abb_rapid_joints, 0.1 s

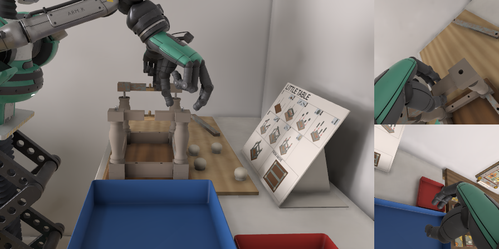R joints 99 79 -71 99 71 -81 38, 535 -440 306, 1 1 -100, 94 -34 1, 42, tips 16 19 124, 24 75 126, 7 75 126, -10 40 66, -21 39 60. L joints 132 11 -122 85 109 -104 145, 499 95 245, -5 -1 -100, -5 -100 1, 23, tips 16 -29 126, 22 -67 127, 3 -66 127, -10 -40 66, -22 -39 60. Torso joints 235. Base. Camera 464 -1143 459, 11 96 -27, 99 -10 4
T_ROB_R: MoveAbsJ [99.3,78.9,-70.7,99.0,70.6,-80.8,38.3], vmax, fine, tool0;
T_ROB_R: g_MoveTo 41.8;
T_ROB_R: Set_thumb [15.5,18.6,124.2];
T_ROB_R: Set_index [23.7,75.4,125.8];
T_ROB_R: Set_middle [6.7,75.4,125.7];
T_ROB_R: Set_ring [-9.6,40.2,66.2];
T_ROB_R: Set_little [-21.1,39.0,59.6];
T_ROB_L: MoveAbsJ [131.6,10.9,-121.8,84.6,108.7,-104.5,145.0], vmax, fine, tool0;
T_ROB_L: g_MoveTo 22.7;
T_ROB_L: Set_thumb [16.3,-28.8,125.7];
T_ROB_L: Set_index [21.5,-66.8,127.3];
T_ROB_L: Set_middle [3.2,-66.3,126.9];
T_ROB_L: Set_ring [-9.8,-40.1,66.1];
T_ROB_L: Set_little [-21.6,-39.2,59.6];
Set_torso [234.7];
Set_base [0.0,0.0,0.0];

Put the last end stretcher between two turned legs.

T_ROB_R: g_MoveTo 42.2;
T_ROB_R: Set_thumb [15.6,18.6,124.2];
T_ROB_R: Set_index [23.7,75.2,125.8];
T_ROB_R: Set_middle [6.7,75.3,125.7];
T_ROB_R: Set_ring [-9.6,40.2,66.3];
T_ROB_R: Set_little [-20.7,39.0,59.5];
T_ROB_L: MoveAbsJ [131.4,10.8,-121.8,84.4,108.6,-104.4,144.9], vmax, fine, tool0;
T_ROB_L: g_MoveTo 8.0;
T_ROB_L: Set_thumb [16.4,-46.1,120.8];
T_ROB_L: Set_index [20.9,-56.0,124.7];
T_ROB_L: Set_middle [3.9,-59.0,124.2];
T_ROB_L: Set_ring [-9.6,-40.2,66.6];
T_ROB_L: Set_little [-20.5,-39.2,59.6];
Set_base [0.1,-0.1,0.0];
